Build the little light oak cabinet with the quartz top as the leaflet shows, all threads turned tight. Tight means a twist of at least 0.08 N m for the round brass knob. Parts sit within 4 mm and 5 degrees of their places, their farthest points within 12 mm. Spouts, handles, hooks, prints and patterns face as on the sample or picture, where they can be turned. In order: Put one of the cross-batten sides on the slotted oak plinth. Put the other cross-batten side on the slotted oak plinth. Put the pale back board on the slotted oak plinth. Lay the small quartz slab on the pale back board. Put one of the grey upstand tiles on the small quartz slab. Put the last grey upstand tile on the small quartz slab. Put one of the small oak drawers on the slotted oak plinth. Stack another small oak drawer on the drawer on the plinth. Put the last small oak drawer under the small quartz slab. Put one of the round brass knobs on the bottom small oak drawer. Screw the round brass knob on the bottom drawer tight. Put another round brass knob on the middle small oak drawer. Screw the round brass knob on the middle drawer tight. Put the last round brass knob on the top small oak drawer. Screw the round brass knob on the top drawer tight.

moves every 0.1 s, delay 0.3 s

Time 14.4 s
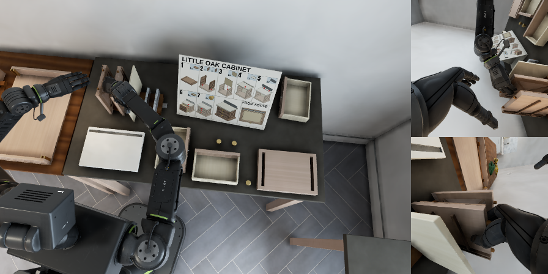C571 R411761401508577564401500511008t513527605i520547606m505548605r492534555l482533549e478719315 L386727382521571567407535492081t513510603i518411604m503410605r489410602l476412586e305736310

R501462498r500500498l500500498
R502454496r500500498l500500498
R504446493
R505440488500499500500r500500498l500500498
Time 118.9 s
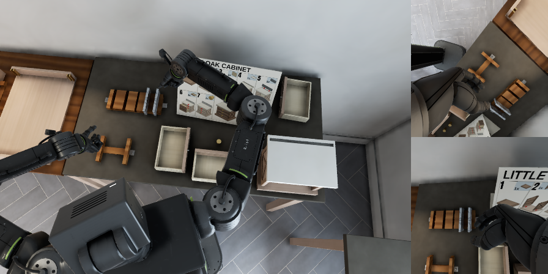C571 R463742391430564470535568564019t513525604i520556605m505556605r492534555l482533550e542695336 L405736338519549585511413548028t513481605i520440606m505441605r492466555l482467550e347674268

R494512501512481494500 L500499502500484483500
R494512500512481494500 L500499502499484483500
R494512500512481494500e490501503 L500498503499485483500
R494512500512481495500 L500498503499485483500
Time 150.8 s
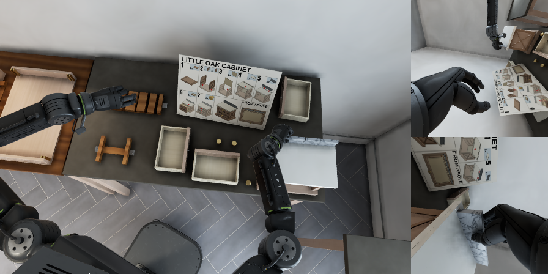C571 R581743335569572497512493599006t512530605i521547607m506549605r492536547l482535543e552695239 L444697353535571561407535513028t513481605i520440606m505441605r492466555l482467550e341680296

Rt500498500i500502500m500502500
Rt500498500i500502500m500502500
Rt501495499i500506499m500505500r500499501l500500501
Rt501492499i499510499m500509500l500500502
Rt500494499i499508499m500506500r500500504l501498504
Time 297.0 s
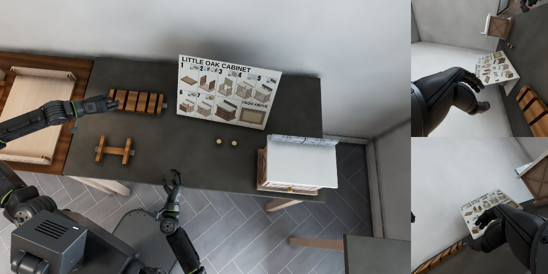C571 R467780309453508588579459546031t512517604i520561605m505561605r492534555l482533550e504790195 L415743371535571561407535513028t513481604i520441605m505440606r492466555l482467550e311725316

R514501500498499498500
R527503501496498496500
R545506502494497494500
R557508502492497492500
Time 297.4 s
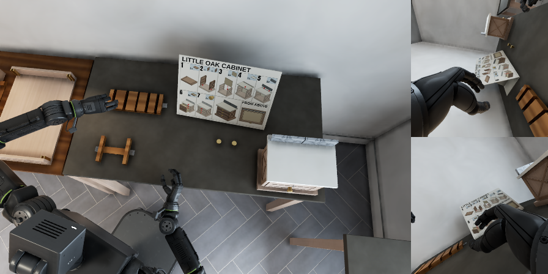C571 R466780309453508588579459546031t512517604i520561605m505561605r492534555l482533550e504790195 L414743371535571561407535513028t513481604i520441605m505440606r492466555l482467550e311725316

R565510502490497490500
R568510502489496489500
R569510501488495488500
R568509500486495487500
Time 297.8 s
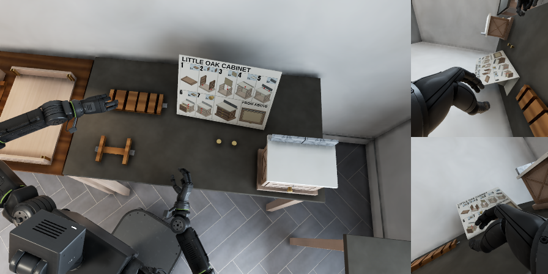C571 R479782310451516586575457551031t512517604i520561605m505561605r492534555l482533550e512782193 L414743371535571561407535513028t513481604i520441605m505440606r492466555l482467550e311725316

R565509500485495486500
R560508500484494485500
R553507502484494484500
R545506504483494483500
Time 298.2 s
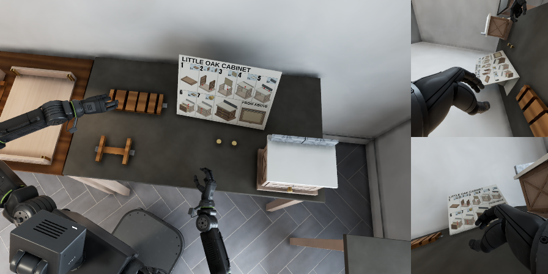C571 R502787311450535579565455561031t512517604i520561605m505561605r492534555l482533550e522769191 L414743371535571561407535513028t513481604i520441605m505440606r492466555l482467550e311725316

R536503507484494483500e517477518
R528501510483494484500
R519498515483493484500
R512496521483494484500
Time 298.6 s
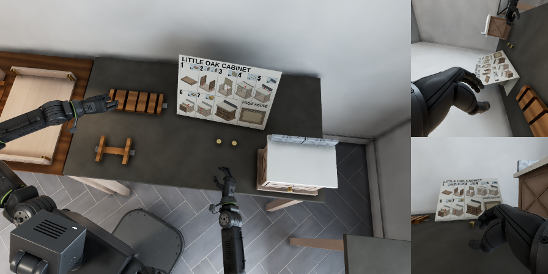C571 R519790311452555568554457572031t512517604i520561605m505561605r492534555l482533550e527762192 L414743371535571561407535513028t513481604i520441605m505440606r492466555l482467550e311725316

R506494527484494484500
R501492533484494483500
R497491539484493483500
R495491544483493483500
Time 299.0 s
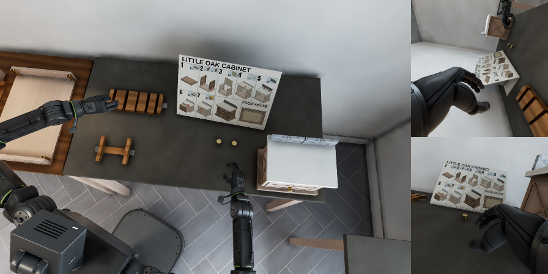C571 R529791316461577549538465586031t512517604i520561605m505561605r492534555l482533550e531757201 L414743371535571561407535513028t513481604i520441605m505440606r492466555l482467550e311725316

R496491548483493484500
R499492549484494484500
R506495546484494484500
R514499540485494484500
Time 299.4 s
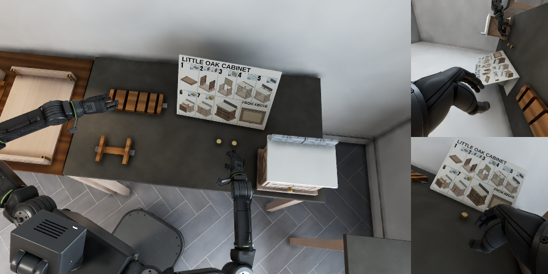C571 R530789326472590533527474593031t512517604i520561605m505561605r492534555l482533550e531759218 L414743371535571561407535513028t513481604i520441605m505440606r492466555l482467550e311725316

R521503527487494486500
R523506515490495489500
R518506505494497493500
hold
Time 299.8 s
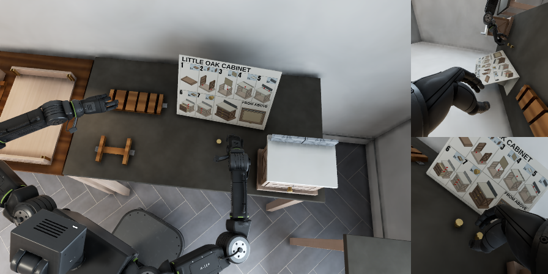C571 R532788344490599510515492599031t512517604i520561605m505561605r492534555l482533550e527754242 L414743371535571561407535512028t513481604i520441605m505440606r492466555l482467550e311725316

hold
hold
hold
hold
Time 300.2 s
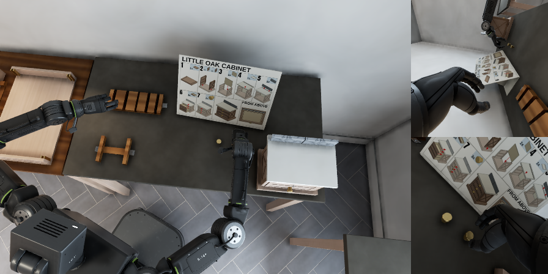C571 R539790348499600500510500600031t512517604i520561605m505561605r492534555l482533550e524751251 L414743371535571561407535513028t513481604i520441605m505440606r492466555l482467550e311725316

hold
R499499500
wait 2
R500500499
hold
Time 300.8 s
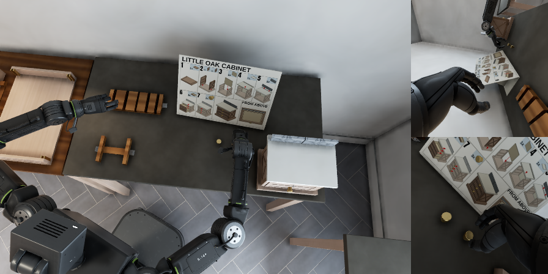C571 R539790348500600500510500600031t512517604i520561605m505561605r492534555l482533550e524751251 L414743371535571561407535513028t513481604i520441605m505440606r492466555l482467550e311725316

hold
R500507499
R500515499500501500500
R500522499
R500523498
R500517498
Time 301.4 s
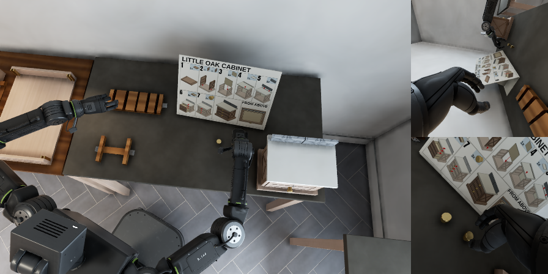C571 R539790348500600500510500599031t512517604i520561605m505561605r492534555l482533550e524751252 L414743371535571561407535513028t513481604i520441605m505440606r492466555l482467550e311725316

hold
hold
R500499499
hold
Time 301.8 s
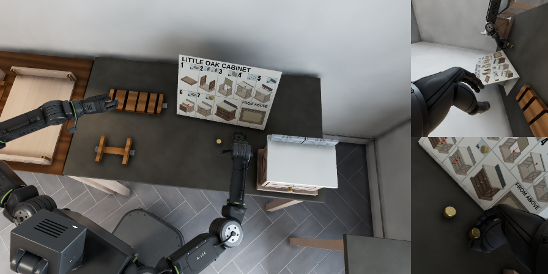C571 R539798348500600500511500599031t512517604i520561605m505561605r492534555l482533550e522754252 L414743371535571561407535513028t513481604i520441605m505440606r492466555l482467550e311725316

Rt500502500i500497500m500497500
Rt500504500i500495500m500495500
Rt500504500m500495500
Rt500504500i500495500m500495500
Rt500504500i500495500m500495500
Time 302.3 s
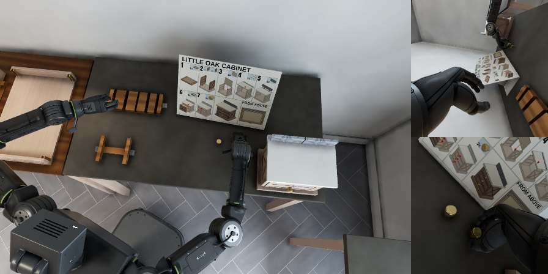C571 R539798348500600500511500599030t512518604i520561605m505561605r492534555l482533550e522754252 L414743371535571561407535513028t513481604i520441605m505440606r492466555l482467550e311725316

Ri500495500m500494500
Rt500504500i500495500m500494500
Rt501500500i500499500m500499499
Rt501506498i500498499m500498498r500500499l500500499
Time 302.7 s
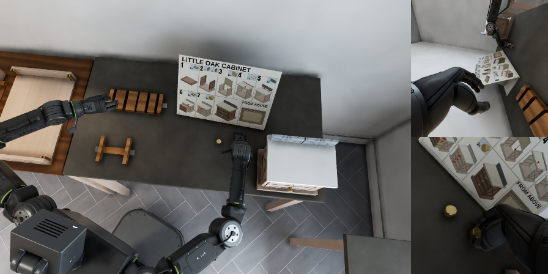C571 R539798348500600500511500599018t513523604i520554605m505554606r492534555l482533550e522754252 L414743371535571561407535513028t513481604i520441605m505440606r492466555l482467550e311725316

Rt501512496i499496498m500496497r500500497l500500498
R500498499t501514496i499494498m500494498l501500498
R499488498m500494498l501500498
R498477496501499499500t500512497i499493498r500500498l501500498
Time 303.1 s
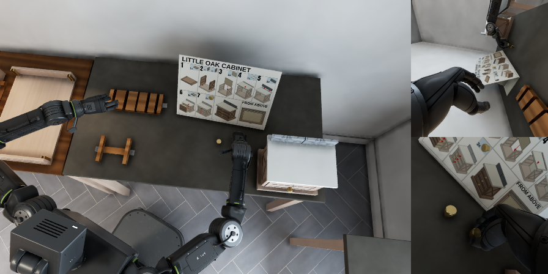C571 R539798348500600500511500599016t513523604i520552605m505552605r492534555l482533550e522754252 L414743371535571561407535513028t513481604i520441605m505440606r492466555l482467550e311725316

R493474485504495495500r500500498
R488478473508491490500r500500498l500500498e520500461
R483485463510488487500e522503448
R481490459512487486500r500500498l500500498e520502444
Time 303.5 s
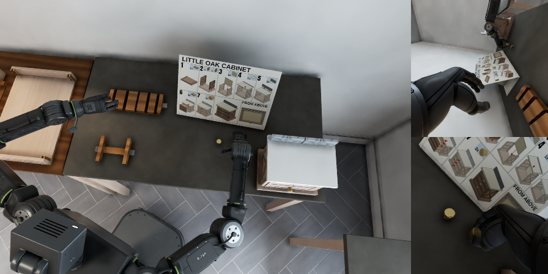C571 R538794348501600500510499599015t513525604i520552605m505552605r492534552l483533547e523754251 L414743371535571561407535513028t513481604i520441605m505440606r492466555l482467550e311725316

R480494458512486486500
R480495459512486486500
R480495459511486486500r500501498l500501499
R480495458511486486500
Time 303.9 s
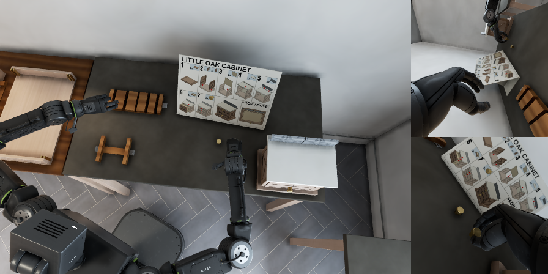C571 R534789338513598511498489599015t513525604i520552605m505552605r492534550l482533545e530754236 L414743371535571561407535513028t513481604i520441605m505440606r492466555l482467550e311725315

R480495458512486486500
R480495458512486486500
R481495458512486486500
R481495458512486485500t501512497r499501499l500501499
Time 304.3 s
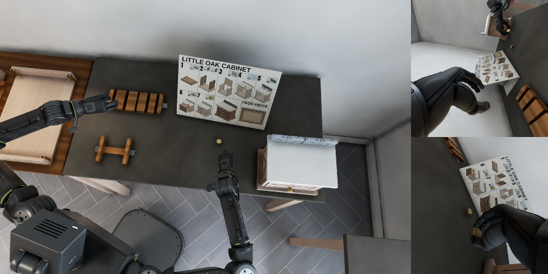C571 R527787324528591530477476594015t513524604i520552605m505552605r492535548l482534544e534753217 L414743371535571561407535513028t513481604i520441605m505440606r492466555l482467550e311725316

R481496459512486485500
R481495461511486486500
R484496466509488488500
R487497473507490491500
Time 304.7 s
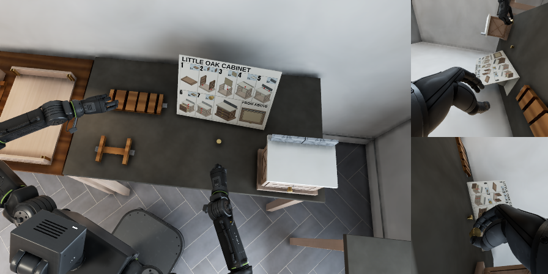C571 R521784310537579548457468585015t513524604i520552605m505552605r492535547l482535543e534749199 L414743371535571561407535513028t513481604i520441605m505440606r492466555l482467550e311725316

R492499483505494494500
hold
hold
hold
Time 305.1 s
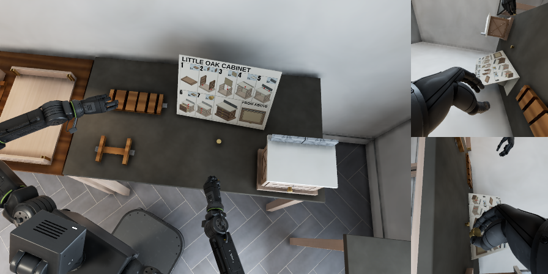C571 R516783300540568562442467574015t513524604i520552605m505552605r491535547l482535543e532743187 L414743371535571561407535513028t513481604i520441605m505440606r492466555l482467550e311725316

hold
hold
B500494500
B499483500
R501500498 B499469501
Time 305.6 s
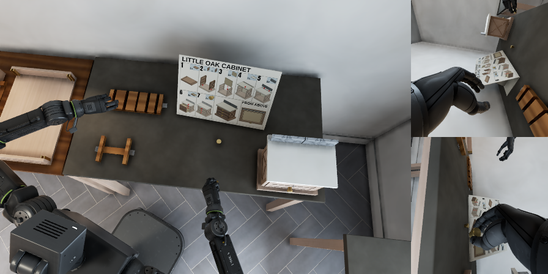C571 R516783299540566563441466573015t513524604i520552605m505552605r491535547l482535543e531741185 L414743371535571561407535513028t513481604i520441605m505440606r492466555l482467550e311725316

B498457501
B498447501
B498440501
B498435501
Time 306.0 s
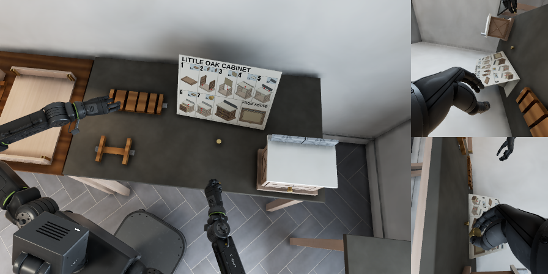C571 R519782296540566563440467573015t513524604i520552605m505552605r491535547l482535543e536741182 L418744369536571561407536512028t513481604i520441605m505440606r492466555l482467550e316725312

B498433501
B497433501
B497436501
B498441501
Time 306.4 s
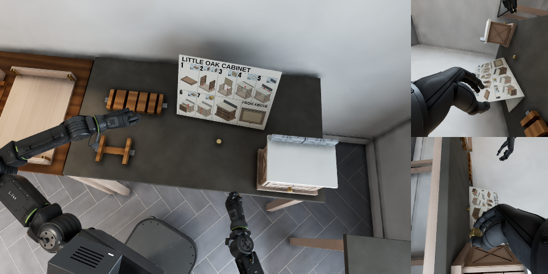C571 R541783283540566563440466573015t513524604i520552605m505552605r491535547l482535543e556741169 L439743355535571561407535512028t513481604i520441605m505440606r492466555l482467550e336725299

B498449501
B499459501
B499471501
B500483500
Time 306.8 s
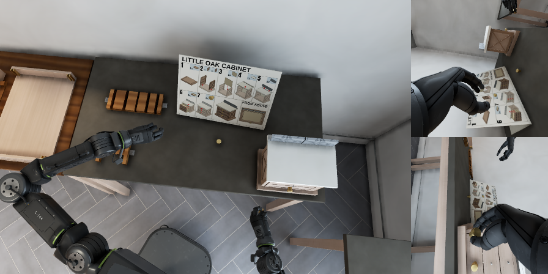C571 R563783269539566563440466573015t513524604i520552605m505552605r491535547l482535543e579741156 L461743340535571561407535512028t513481604i520441605m505440606r492466555l482467550e358725285

hold
hold
hold
hold
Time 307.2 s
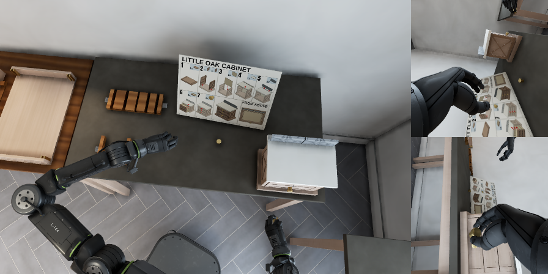C571 R574783262539567563440466573015t513524604i520552605m505552605r491535547l482535543e590742149 L472743334534571562407535512028t513481604i520441605m505440606r492466555l482467550e369725278

hold
R503500508502498498500
R505501519504495495500
R508501530507492491500t502513496r500501500
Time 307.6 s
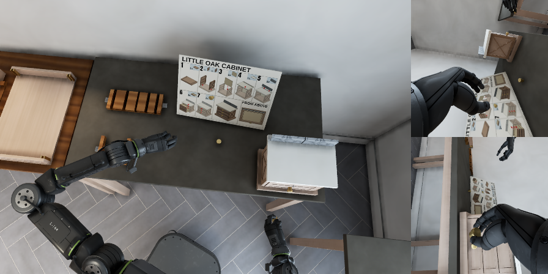C571 R573783263540566563440467573015t513524604i520552605m505552605r491535547l482535543e590741149 L471744334535571561407535512028t513481604i520441605m505440606r492466555l482467550e369725278

R512501534510490489500
R515501531511488487500
R517500525512488486500
R518499517512487486500
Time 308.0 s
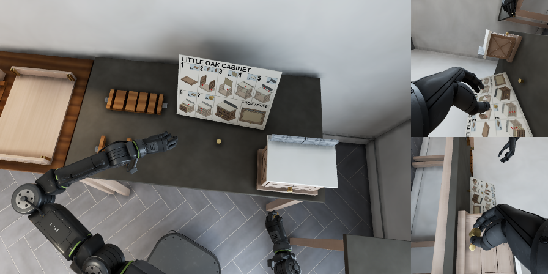C571 R575783268540562568435467569015t513524604i520552605m505552605r491536547l482535543e591746153 L472743334535571561407535512028t513481604i520441605m505440606r492466555l482467550e369725278

R518498511512488486500
R517496506511487486500
R516495504511488486500
R514492504511488486500
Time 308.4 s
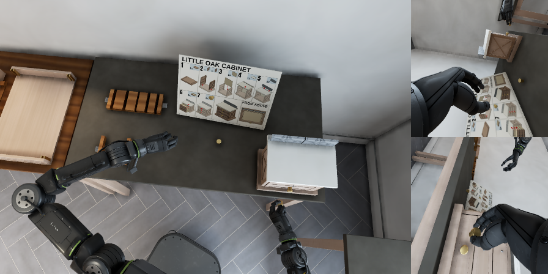C571 R581783278537546581421470554014t513525604i520552605m505552605r491536547l482535543e591751159 L472743334535571561407535512028t513481604i520441605m505440606r492466555l482467550e369725278

R513491505512488486500
R512489506512487486500
R510489508512487486500
R511490509511488486500
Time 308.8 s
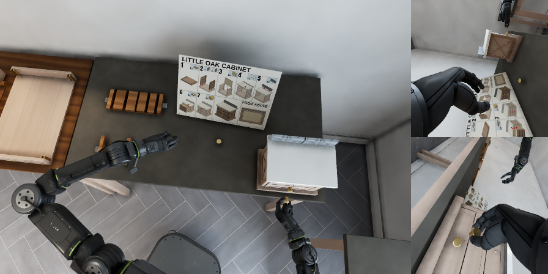C571 R586781281532531590411477539014t513525604i520552605m505552605r491536547l482535543e591753161 L472743334535571561407535512028t513481604i520441605m505440606r492466555l482467550e369725278

R510491510511489487500
R511494507509490489500
R510497504507492492500
R507499501504495495500
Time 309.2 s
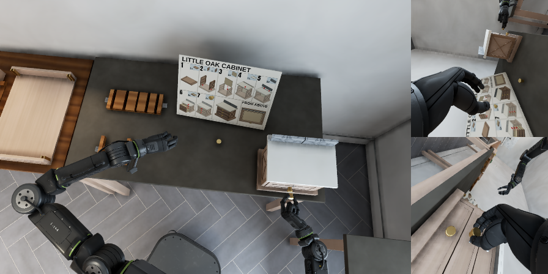C571 R590777284519511597403490520014t513525604i520552605m505552605r491536547l482535543e591756166 L472743334535571561407535512028t513481604i520441605m505440606r492466555l482467550e369725278

hold
Rt500512496
hold
hold
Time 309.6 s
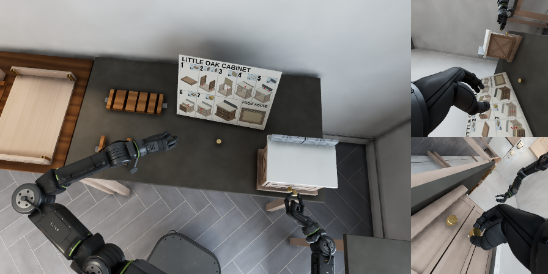C571 R594775286510500600400499510014t513525604i520552605m505552605r491536547l482535543e591758171 L472743334535571561407535512028t513481604i520441605m505440606r492466555l482467550e369725278

hold
hold
R499498499
hold
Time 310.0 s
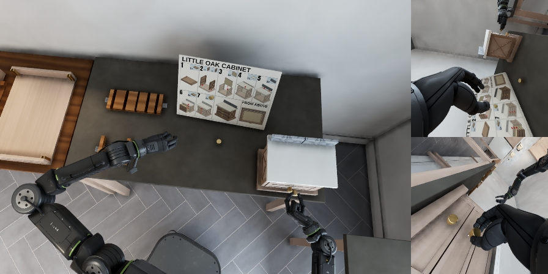C571 R594775286509500600400500509014t513525604i520552605m505552605r491536547l482535543e591758172 L472743334535571561407535512028t513481604i520441605m505440606r492466555l482467550e369725278

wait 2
R499499504
R499500508
R499500510
R500500509
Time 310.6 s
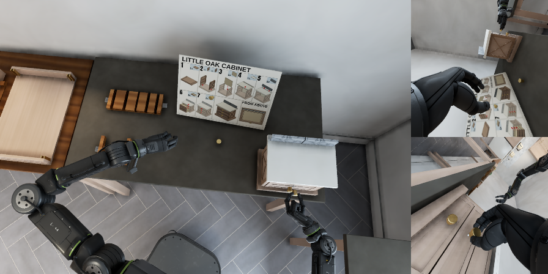C571 R594775286509500600400500509014t513525604i520552605m505552605r491536547l482535543e591758172 L472743334535571561407535512028t513481604i520441605m505440606r492466555l482467550e369725278

R500499507
R500499506
hold
hold
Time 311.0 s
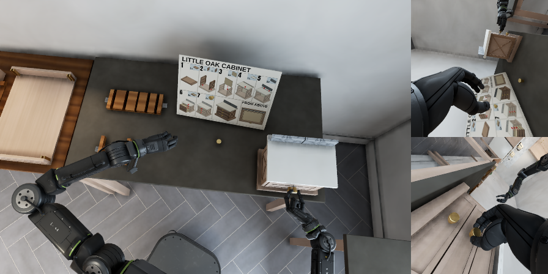C571 R593775289509500600400500509014t513525604i520552605m505552605r491536547l482535543e591759175 L472743334535571561407535512028t513481604i520441605m505440606r492466555l482467550e369725278

Rm500496499
hold
hold
R500499503501500507500
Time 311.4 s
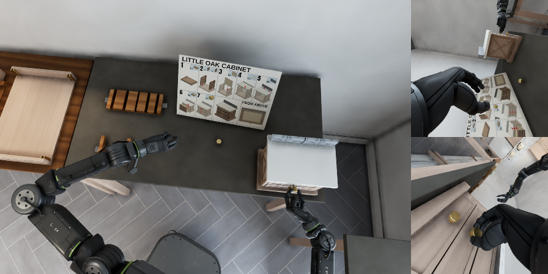C571 R594775290509500600400500509014t513524604i520552605m505551605r491536547l482535543e591759176 L472743333535571561407535512028t513481604i520441605m505440606r492466555l482467550e369725278

R499499503502500516500
R499499503503500530500
R499499503504500541500
R499499503505500548500
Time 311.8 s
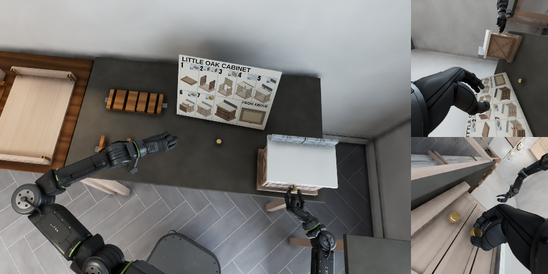C571 R594775290509500600400498509014t513524604i520552605m505551605r491536547l482535543e590759176 L472743334535571561407535512028t513481604i520441605m505440606r492466555l482467550e369725278

R499499503505501550500
R500498503505501551500
R500498503505501551500
R500499502505500551500
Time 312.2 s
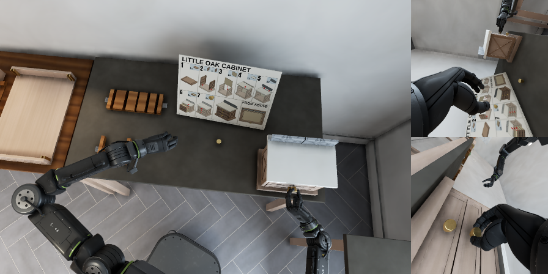C571 R594775290509500600410458508015t513524604i520552605m505551605r491536547l482535543e587766178 L472743334535571561407535512028t513481604i520441605m505440606r492466555l482467550e369725278

R499500500505500549500
R499500499505500542500e482521499
R500500499504501532500
R500500499502500519500
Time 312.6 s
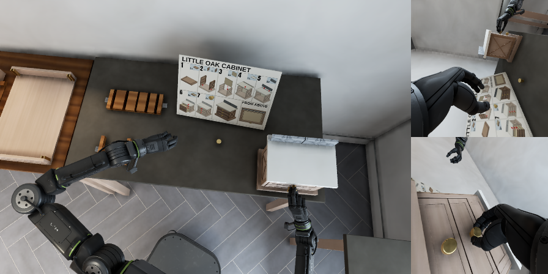C571 R594775291509500600450414505014t512525604i520552605m505552605r491536547l482535543e581776179 L472743334535571561407535512028t513481604i520441605m505440606r492466555l482467550e369725278

R500500499501500509500
hold
Rt504512497m499494498
hold
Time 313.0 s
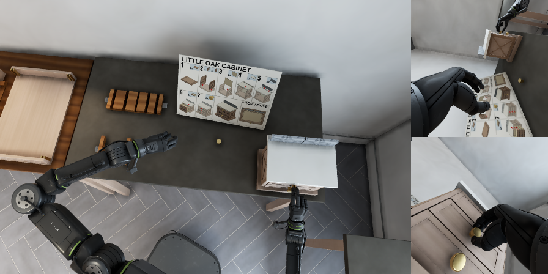C571 R594775291509500600489401501014t511525604i520552605m506552606r491536547l482535543e575782178 L472743334535571561407535512028t513481604i520441605m505440606r492466555l482467550e369725278

Rt504517495i498490497m499492497
R499499499500500501500t505532485i497482492m500485492r500500501l500499501
R499499499500500502500t508543472i496474487m499478487
R499499499500500504500t507541473i496475487m499479487
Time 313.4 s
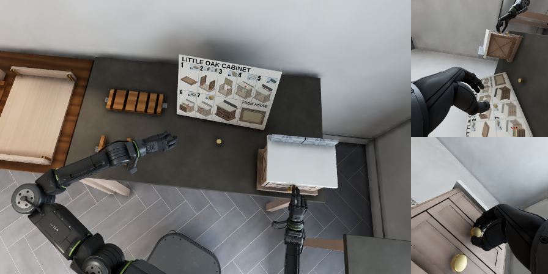C571 R594775291509500600491400500014t512525604i520552605m505552606r491536547l482535543e575782178 L472743334535571561407535512028t513481604i520441605m505440606r492466555l482467550e369725278

R499499499501500505500t507540475i496476488m498479488r500500499l500501499
R499500499501500509500t506537479i496477489m499482490
R500500499502500514500t506531484i497481492m500485493
R500500499502500518500t505525489i497484494m501490496
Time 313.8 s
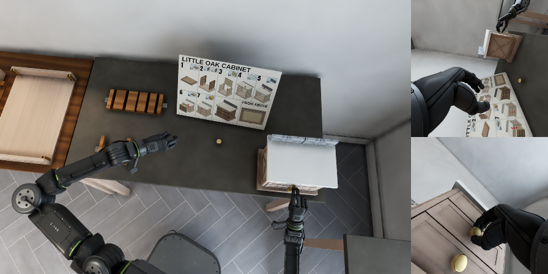C571 R594775291509500600493400501012t512527604i520552605m505550605r491536548l481534544e575782178 L472743334535571561407535512028t513481604i520441605m505440606r492466555l482467550e369725278

R499500500502500521500t504518494i497488496m502494498
R498500500502500523500t503513496i496490497m501498500
R498499500502500523500t502509498i497491497m501499500
R499500500502500523500t502507498i498492498m501500500
